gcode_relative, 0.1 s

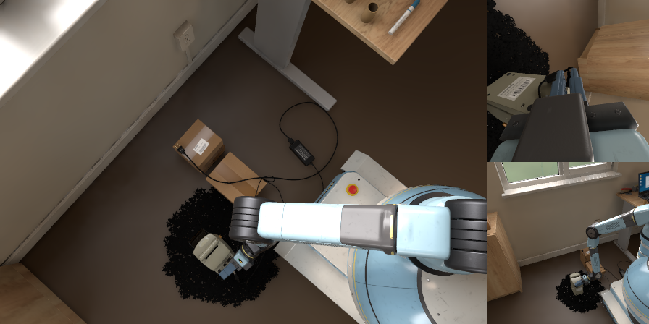R 432 457 201, 8 91 -40, 3 40 91, 12. Camera 538 281 1764, 7 -12 -99, -76 -65 2

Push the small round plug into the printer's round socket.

G91 G1 X0.0 Y0.0 Z0.0 A0.0 B0.0 C0.0 S10.1
